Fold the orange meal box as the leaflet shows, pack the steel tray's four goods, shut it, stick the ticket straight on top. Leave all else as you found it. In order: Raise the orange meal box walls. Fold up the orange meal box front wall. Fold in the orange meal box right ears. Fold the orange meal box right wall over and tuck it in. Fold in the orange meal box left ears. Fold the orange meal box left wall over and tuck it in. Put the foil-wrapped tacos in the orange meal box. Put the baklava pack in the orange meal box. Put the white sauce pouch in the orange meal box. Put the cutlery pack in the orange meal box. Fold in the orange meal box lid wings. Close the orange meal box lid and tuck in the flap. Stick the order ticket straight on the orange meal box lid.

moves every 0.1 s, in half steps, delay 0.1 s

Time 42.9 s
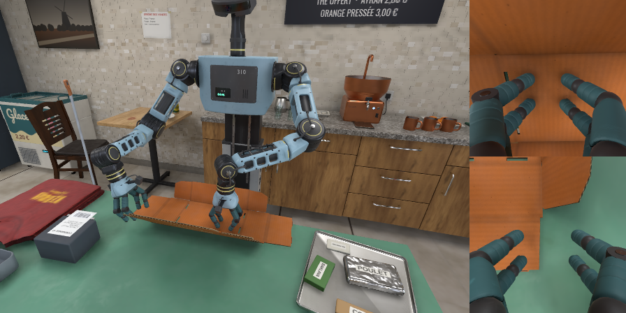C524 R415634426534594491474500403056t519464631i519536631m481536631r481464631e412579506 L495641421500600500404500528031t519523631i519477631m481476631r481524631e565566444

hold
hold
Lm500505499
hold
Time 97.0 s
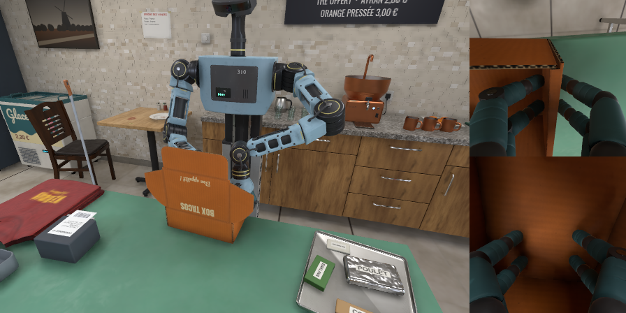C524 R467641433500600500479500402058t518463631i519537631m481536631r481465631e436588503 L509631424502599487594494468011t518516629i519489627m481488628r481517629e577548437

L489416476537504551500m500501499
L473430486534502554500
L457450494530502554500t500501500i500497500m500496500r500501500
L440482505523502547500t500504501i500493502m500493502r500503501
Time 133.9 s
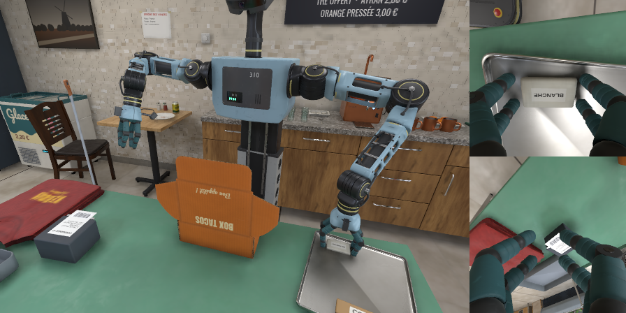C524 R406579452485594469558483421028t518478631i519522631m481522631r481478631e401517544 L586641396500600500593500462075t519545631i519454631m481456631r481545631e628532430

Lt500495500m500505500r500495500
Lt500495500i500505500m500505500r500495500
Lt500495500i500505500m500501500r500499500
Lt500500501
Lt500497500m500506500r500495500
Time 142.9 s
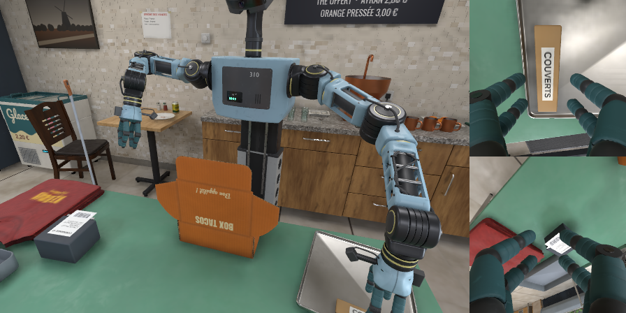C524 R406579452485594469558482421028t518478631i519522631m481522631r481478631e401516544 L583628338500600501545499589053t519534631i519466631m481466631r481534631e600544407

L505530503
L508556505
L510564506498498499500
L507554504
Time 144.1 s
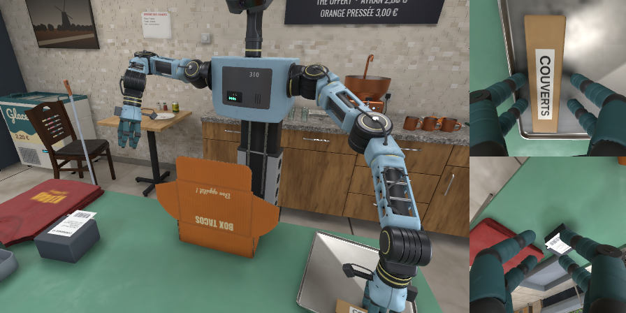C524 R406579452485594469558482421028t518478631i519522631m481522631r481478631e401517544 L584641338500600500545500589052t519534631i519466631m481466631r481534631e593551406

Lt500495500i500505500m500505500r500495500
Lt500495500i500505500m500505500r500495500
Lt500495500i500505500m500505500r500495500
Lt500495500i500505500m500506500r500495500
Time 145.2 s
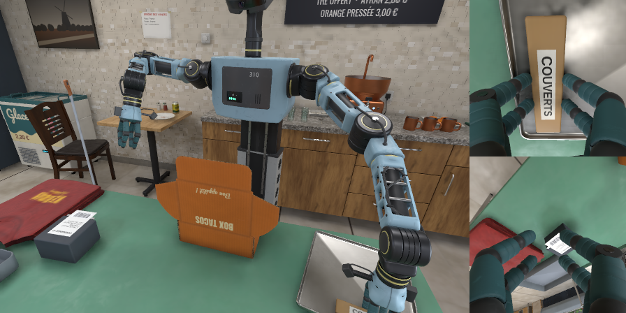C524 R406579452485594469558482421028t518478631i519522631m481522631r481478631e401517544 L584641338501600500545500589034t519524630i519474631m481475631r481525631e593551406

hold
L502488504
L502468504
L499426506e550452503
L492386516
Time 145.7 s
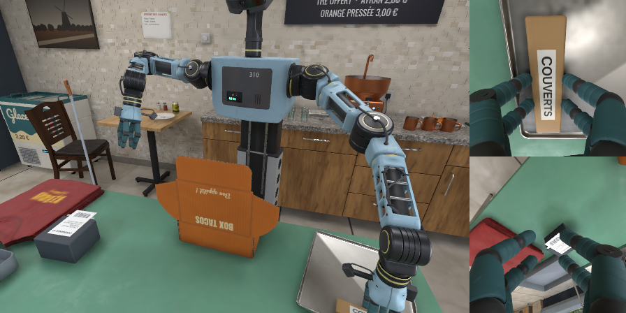C524 R406579451485594469558483421028t518478631i519522631m481522631r481478631e401517544 L584640338501600500545500589034t519524630i519474631m481475631r481525631e595550406

L480370544502498501500
L466374573
L452404604502496501500
L438436626502494501500
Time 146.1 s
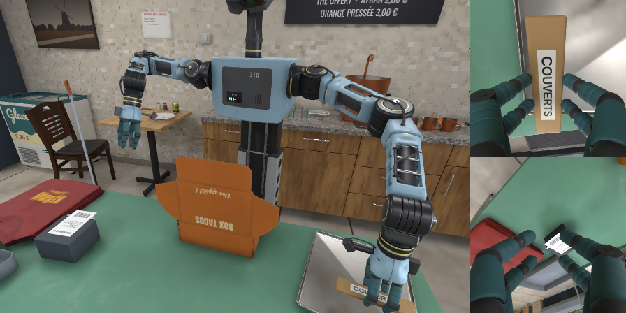C524 R406579451485594469558483421028t518478631i519522631m481522631r481478631e401517544 L581622343501600499544500590034t519524630i519474631m481475631r481525631e608539410

L430466640502492501500
L424484648503492502500
L423492650503492502500
L422496649503492502500
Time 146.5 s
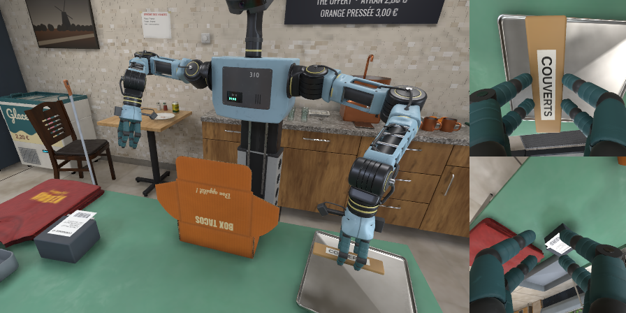C524 R406579452485594469558483421028t518478631i519522631m481522631r481478631e401517544 L569614365501600499541501591034t519524630i519474631m481475631r481525631e620534419

L415496645503492502500
L404498636502492501500
L387498621502492501500e465518466
L372500604502492501500
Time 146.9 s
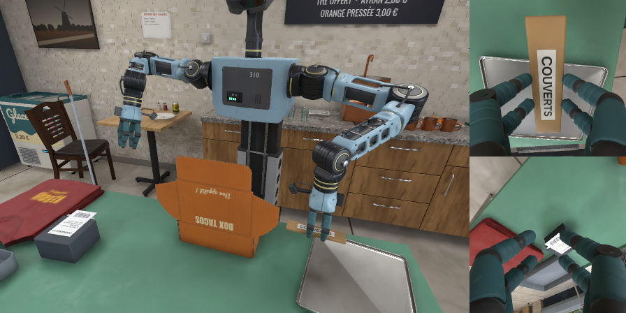C524 R406579452485594469558483420028t518478631i519522631m481522631r481478631e401517544 L556614387500600499537501593034t519524630i519474631m481475631r481525631e620535419

L358500584502492501500
L352500568502492501500
L346500555502492501500
L345500549502492501500
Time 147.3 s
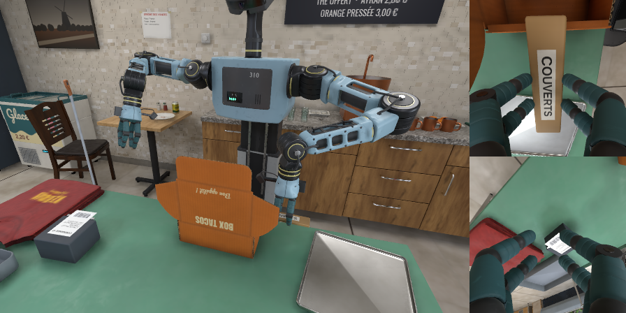C524 R406579452485594469558483420028t518478631i519522631m481522631r481478631e401517544 L537614399501600499533501594034t519524630i519474631m481475631r481525631e609539411

L341502547
L342504546e345536465
L345510545499498502500e346532479
L354516541e353528494
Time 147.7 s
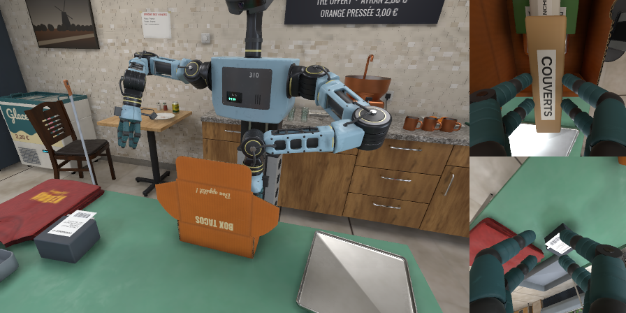C524 R406579452485594469558483420028t518478631i519522631m481522631r481478631e401517544 L512614406501600500530499595034t519524630i519474631m481475631r481525631e587547402

L396516532e396520501
hold
hold
hold
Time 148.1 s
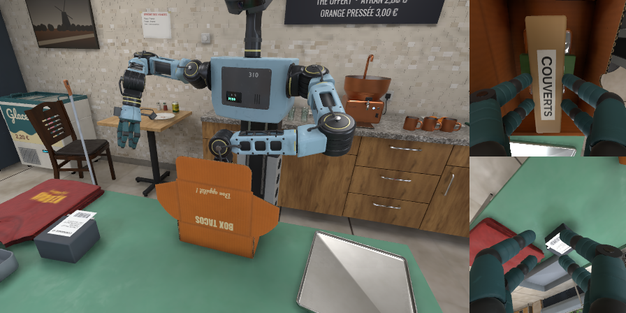C524 R406579452486594469558482420028t518478631i519522631m481522631r481478631e401517544 L493617411501600500529500596034t519524630i519474631m481475631r481525631e567550401

L503500499501500503500
hold
L502502501
L502512504
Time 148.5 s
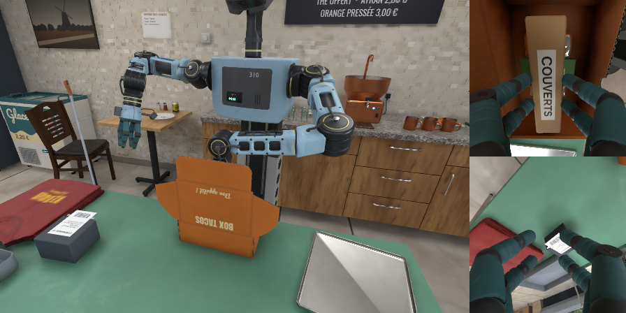C524 R406579452485594469558482421028t518478631i519522631m481522631r481478631e401517544 L492617411500600500529500596034t519524630i519474631m481475631r481525631e567551401

L504528505
L504548505
L502562504
L502558501
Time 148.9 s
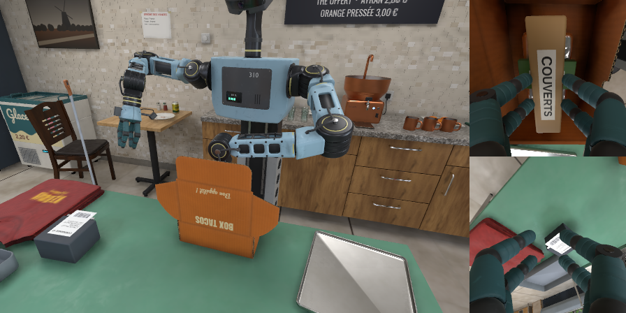C524 R406579452486594469558482420028t518478631i519522631m481522631r481478631e401517544 L492620412500600500529500596034t519524630i519474631m481475631r481525631e567552402

L503546502t500493498i500512497m500513496r500488497
Lt500497499i500504499m500504499r500496499
L503512502t500501500i500499500m500499500r500501500
Lt500503500i500497500m500497500r500503500
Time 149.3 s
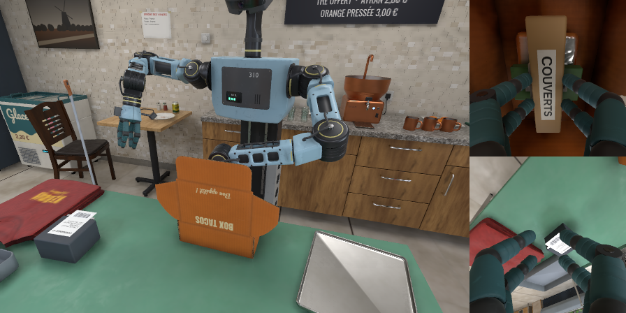C524 R406579452486594469558482421028t518478631i519522631m481522631r481478631e401517544 L492629412500600500529500596035t519525630i519474631m481475631r481526631e566556404

Lt500505500i500495500m500495500r500505500
Lt500507500i500494500m500494500r500506500
Li500496500
Lt500503500r500503500
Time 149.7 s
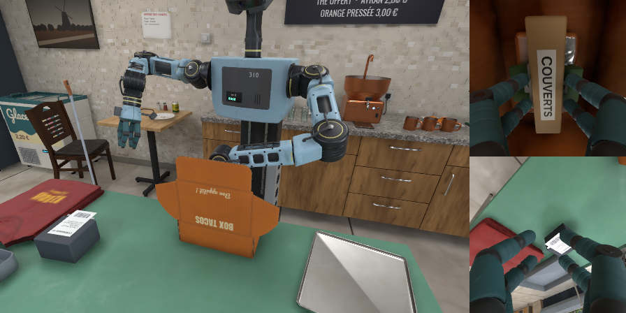C524 R406579452486594469558482421028t518478631i519522631m481522631r481478631e401517544 L492629412500600500529500596044t519530631i519469631m481470631r481530631e566556404

Lm500499500r500501500
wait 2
L503488499
L503478499
L502468501
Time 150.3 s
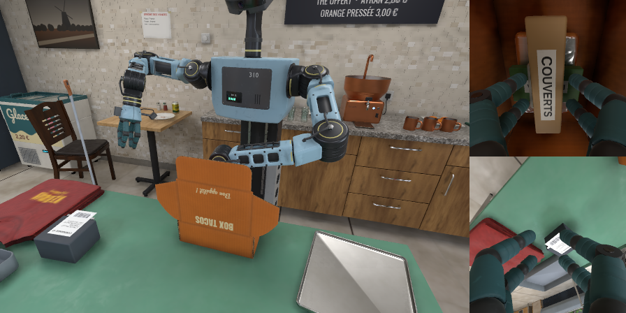C524 R406579452486594469558482421028t518478631i519522631m481522631r481478631e401517544 L492629412500600500529500596049t519533631i519467631m481468631r481532631e566556404

L506462501t500495500i500506500m500506500r500494500
L521436504t500498500i500504500m500504500r500496500
L547412503500504500500t500489498i500518496m500518496r500482496e547456482
L585412496500518500500t500496500i500505500m500505500r500495500
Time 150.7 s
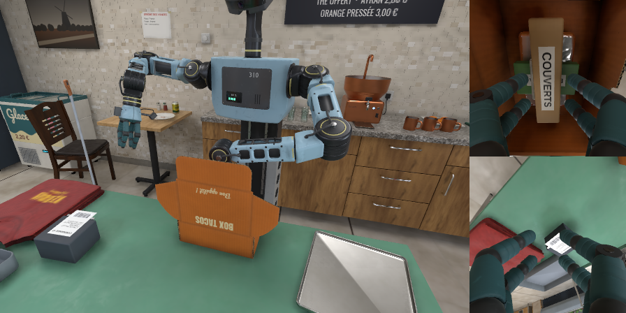C524 R406579452486594469558482421028t518478631i519522631m481522631r481478631e401517544 L493623412500600500529500596044t519530631i519470631m481471631r481529631e568554403

L617432486500536500500t500496501i500504501m500504501r500496501
L642458475501554498500t500498502i500499502m500499502r500501502
L653476470501566498500t500495499i500508498m500508498r500492498
L657484468501572498500t500483494i500526490m500526490r500474490
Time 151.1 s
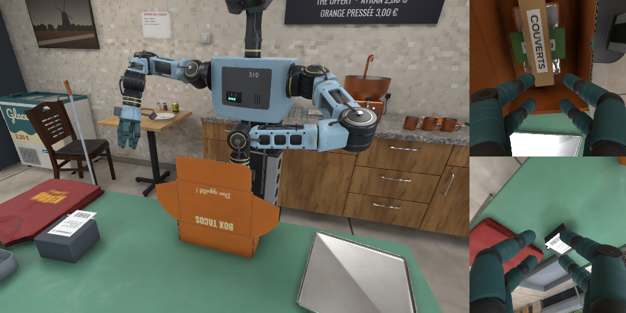C524 R406579452486594469558482421028t518478631i519522631m481522631r481478631e401517544 L508611410499600499543501590032t519525631i519477631m481477631r481523631e584546401

L657488468501576498500t500499500i500500501m500499500r500501500
L657488468499578497500i500494502m500493502r500507502
L650488471499574497500
L611490480499554497500r500507502
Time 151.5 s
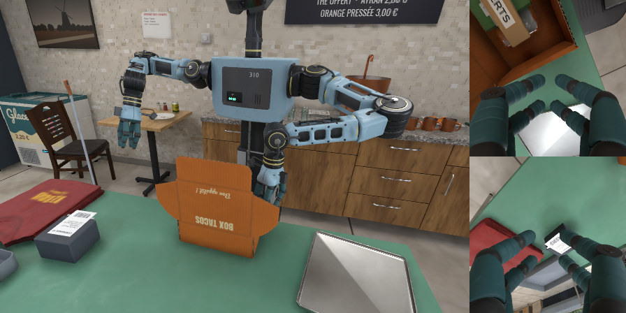C524 R406579452486594469558482421028t518478631i519522631m481522631r481478631e401517544 L532609405499600500575501567017t519519630i519486629m481485629r481515629e607539409

hold
L525498497501514498500
hold
hold
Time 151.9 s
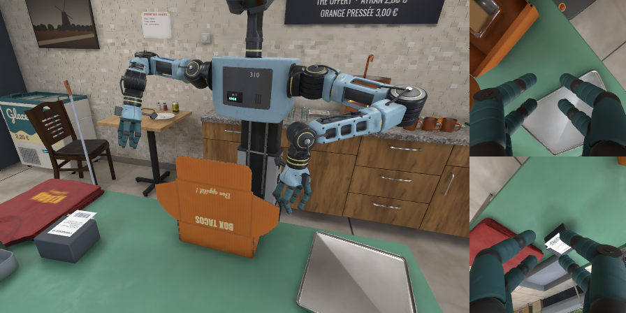C524 R406579452485594469558482421028t518478631i519522631m481522631r481478631e401517544 L545608402499600500588501548027t519522631i519479631m481478631r481521631e618534417

hold
B499500501
B492496506
B479488516
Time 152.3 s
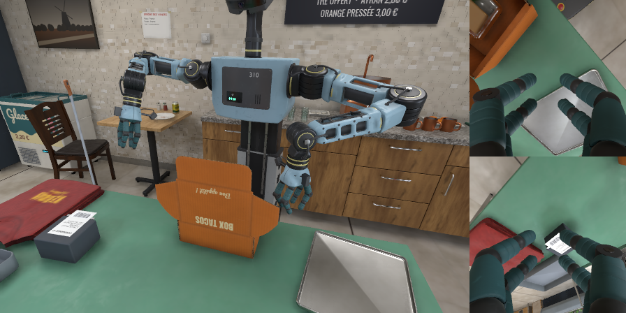C524 R406579451486594469558483421028t518478631i519522631m481522631r481478631e401517544 L546608402500600500588500547027t519522631i519479631m481478631r481521631e619534419

B465480527
B456475534
B453474536
L501498503 B456476534
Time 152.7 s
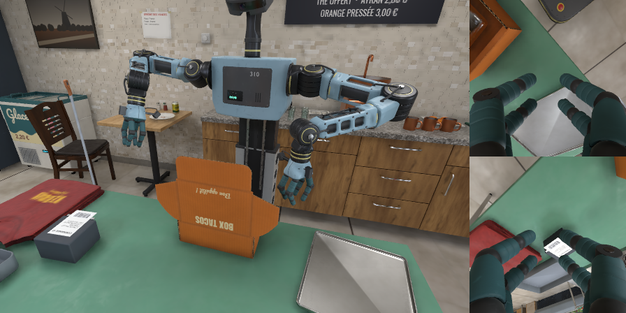C524 R410579459488594468564483425028t518478631i519522631m481522631r481478631e397516552 L553608422500600500584500554027t519522631i519479631m481478631r481521631e625534447

B466481527
B480489516
hold
hold
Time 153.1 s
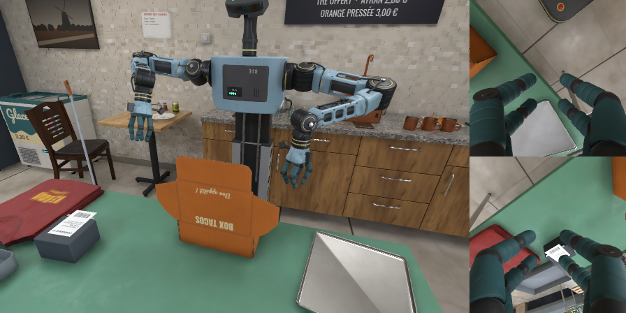C524 R412579467490594466569482430028t518478631i519522631m481522631r481478631e393517556 L557607438500600499581501559027t519522631i519479631m481478631r481521631e627534462

hold
hold
hold
hold
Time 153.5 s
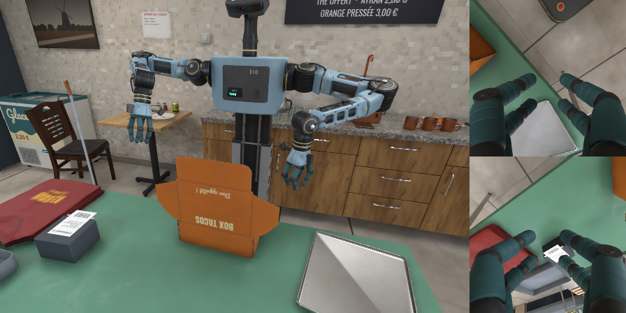C524 R412579465490594467569483430028t518478631i519522631m481522631r481478631e393517556 L557608436500600500581500559027t519522631i519479631m481478631r481521631e627534462

hold
hold
hold
hold
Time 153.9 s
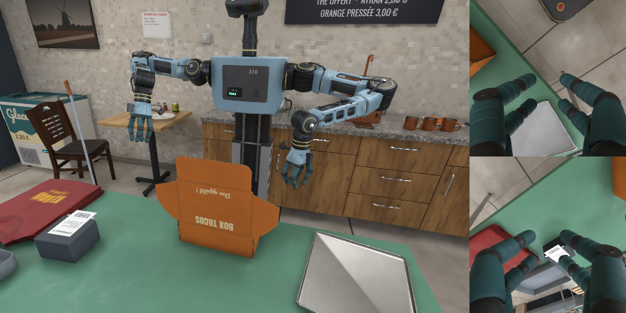C524 R412579466490594467569482430028t518478631i519522631m481522631r481478631e393517556 L557608437500600500581500559027t519522631i519479631m481478631r481521631e627534463

hold
R514498481503476502500 L491486480501530506500
R526500458508452503500 L481474458503558511500
R539502437511430505500 L472464438502584515500
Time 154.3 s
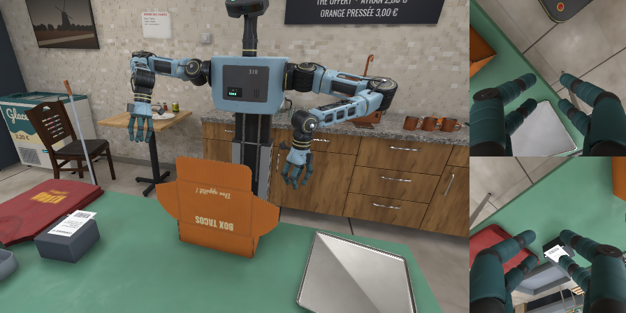C524 R412579465491594467570483431028t518478631i519522631m481522631r481478631e393518555 L557607437499600500582500557027t519522631i519479631m481478631r481521631e627534462

R543502428511422505500 L471462430501592517500
R545502427510420504500 L471460430498596518500
R546500430505420503500 L472458431496596518500
R548500431503420502500 L471458433495598520500
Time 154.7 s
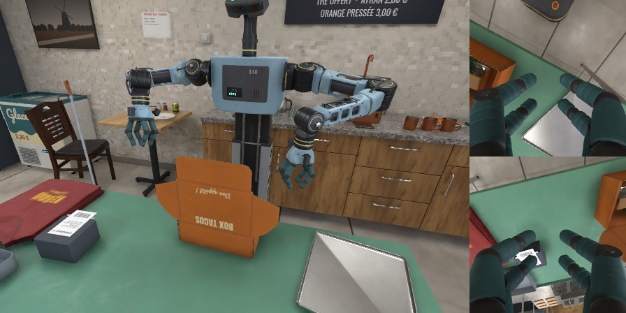C524 R418579454501596471592488462028t518478631i519522631m481522631r481478631e392537542 L552602426492600504599508514027t519522631i519479631m481478631r481522631e624534459

R548500431501418503500 L471458433492596521500
R547500428499418502500 L470458432491596522500e467492466
R545500427497418501500e530528406 L469460429488596523500e466494464
R545500427494418499500 L469460429485596524500
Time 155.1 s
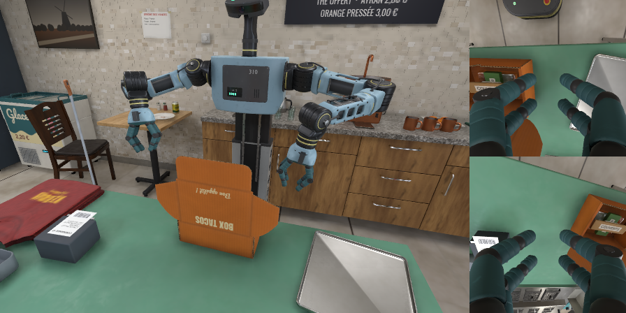C524 R427580442514596477599489511028t518478631i519522631m481522631r481478631e396549522 L547595414483598508588519457027t519522631i519479631m481478631r481522631e618533453

R544500429492420497500 L470458432484594525500
R544500429489420495500 L470458432481594526500
R544500429487420494500 L471460433479594527500
R544502429485420493500 L470460432476592527500
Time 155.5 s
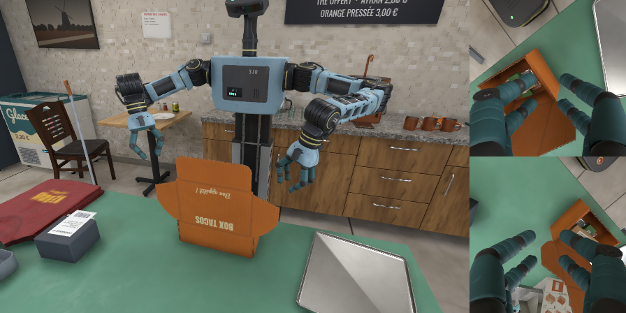C524 R433580432523595482587488548028t518478631i519522631m481522631r481478631e400551512 L543589404475596511558524422027t519522631i519479631m481478631r481522631e614533449

R541502427483422494500 L468464431476592527500
R539506423481424493500 L462470432475590529500
R535508418481430493500 L456478430473588528500e424500462
R532514411484440492500 L440492425474576526500
